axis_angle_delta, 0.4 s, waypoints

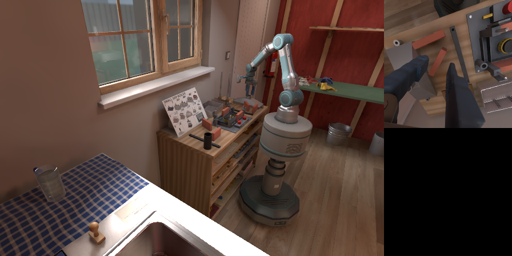R 468 170 168, 0 0 -100, -26 97 0, 42. Base. Camera -1338 847 822, 87 -7 -48, -8 -100 1

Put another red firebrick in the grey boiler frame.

position: 2.0 -1.0 -4.1; rotation: 0.00 -0.04 -1.00 12.4
base: -0.1 0.0 0.0
